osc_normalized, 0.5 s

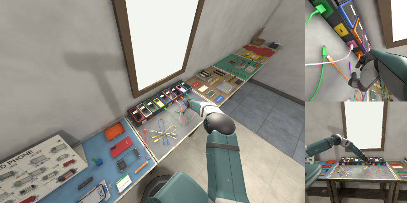R 610 500 57, 39 -11 -91, 34 94 3, 8, tips 18 30 107, 18 63 108, 6 44 74. Base. Head 52 50. Camera -13 233 825, 40 51 -77, 79 -62 0

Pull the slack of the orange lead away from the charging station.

[-0.032, 0.007, -0.303, -0.009, 0.008, 0.013, 0.82, 0.000, 0.000, 0.000, 0.000, 0.000, 0.000, 0.000, 0.000, 0.000, 0.000, 0.000, 0.000, 0.000, 0.000]
